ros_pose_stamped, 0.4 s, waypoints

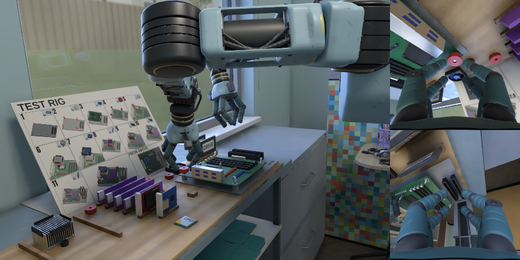R 491 -141 133, -35 14 -93, -38 -92 0, 23, tips 19 -20 131, 19 19 131, -19 19 131, -19 -19 131. L 515 111 66, 26 -26 -93, 70 72 0, 28, tips 18 22 131, 19 -23 131, -19 -22 131, -19 22 131. Base. Camera -5 783 342, 56 -80 -22, -82 -56 -5
right_pose: {position: {x: 0.4906, y: -0.1408, z: 0.1334}, orientation: {x: -0.963, y: 0.191, z: 0.188, w: 0.037}}
right_gripper: {position: 0.0230}
right_thumb: {thumb_x: 0.0186, thumb_y: -0.0198, thumb_z: 0.1310}
right_index: {index_x: 0.0186, index_y: 0.0194, index_z: 0.1309}
right_middle: {middle_x: -0.0186, middle_y: 0.0189, middle_z: 0.1307}
right_ring: {ring_x: -0.0186, ring_y: -0.0189, ring_z: 0.1309}
left_pose: {position: {x: 0.5154, y: 0.1113, z: 0.0661}, orientation: {x: 0.369, y: 0.910, z: -0.073, w: 0.175}}
left_gripper: {position: 0.0284}
left_thumb: {thumb_x: 0.0185, thumb_y: 0.0218, thumb_z: 0.1310}
left_index: {index_x: 0.0186, index_y: -0.0228, index_z: 0.1314}
left_middle: {middle_x: -0.0186, middle_y: -0.0218, middle_z: 0.1311}
left_ring: {ring_x: -0.0186, ring_y: 0.0220, ring_z: 0.1308}
base: {forward: 0.0000, left: 0.0000, turn_left: 0.000}

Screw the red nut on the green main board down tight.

right_pose: {position: {x: 0.4905, y: -0.1410, z: 0.1334}, orientation: {x: -0.963, y: 0.192, z: 0.188, w: 0.037}}
right_gripper: {position: 0.0232}
right_thumb: {thumb_x: 0.0186, thumb_y: -0.0199, thumb_z: 0.1309}
right_index: {index_x: 0.0186, index_y: 0.0192, index_z: 0.1310}
right_middle: {middle_x: -0.0186, middle_y: 0.0192, middle_z: 0.1303}
right_ring: {ring_x: -0.0186, ring_y: -0.0184, ring_z: 0.1304}
left_pose: {position: {x: 0.5142, y: 0.1208, z: 0.0842}, orientation: {x: 0.590, y: 0.800, z: -0.063, w: 0.086}}
left_gripper: {position: 0.0119}
left_thumb: {thumb_x: 0.0185, thumb_y: 0.0143, thumb_z: 0.1310}
left_index: {index_x: 0.0186, index_y: -0.0141, index_z: 0.1314}
left_middle: {middle_x: -0.0186, middle_y: -0.0143, middle_z: 0.1311}
left_ring: {ring_x: -0.0186, ring_y: 0.0146, ring_z: 0.1308}
base: {forward: -0.0001, left: -0.0001, turn_left: 0.000}
